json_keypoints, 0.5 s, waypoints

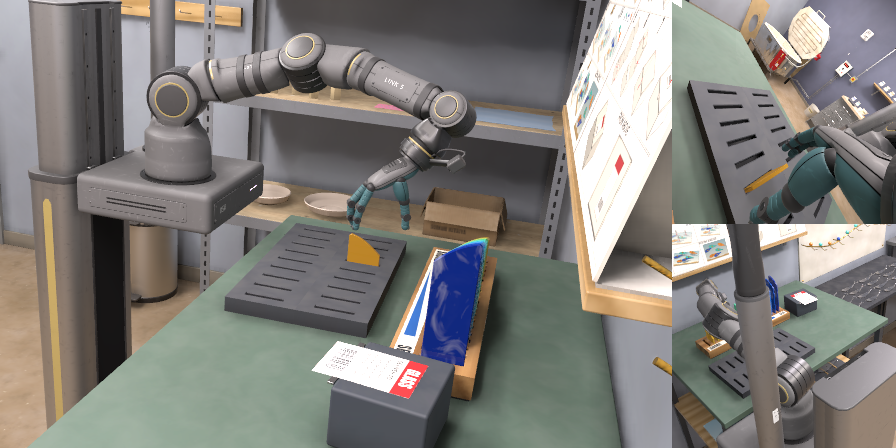R 505 -138 102, 0 0 -100, -91 -41 0, 74, tips 12 -4 105, 18 82 106, 3 83 106. Base. Camera 704 -1255 498, -23 91 -34, 96 27 8
{"arm": {"points": [504.6, -137.5, 222.3, 547.7, -118.5, 102.3, 461.9, -157.3, 102.3], "thumb": [12.4, -4.0, 104.6], "index": [17.5, 82.4, 105.6], "middle": [3.3, 83.1, 105.6]}, "base": [0.0, 0.0, 0.000]}

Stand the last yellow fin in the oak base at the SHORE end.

{"arm": {"points": [483.1, -137.5, 206.2, 530.2, -129.7, 86.5, 437.3, -144.4, 85.9], "thumb": [12.5, -3.9, 104.7], "index": [17.5, 82.3, 105.7], "middle": [3.1, 83.6, 105.5]}, "base": [0.9, 0.1, 0.000]}
